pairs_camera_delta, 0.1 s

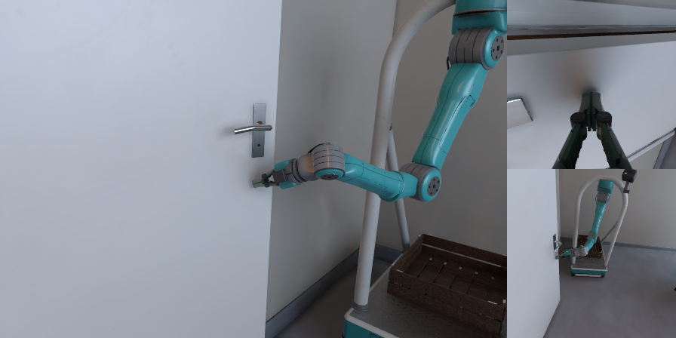R 15 39 1039, -72 24 65, 29 96 -3, 0. Camera 1148, 4 -97 -24

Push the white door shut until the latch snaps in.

position x=-22 y=-8 z=+28 rotation rx=+0.1 ry=-0.1 rz=+0.1
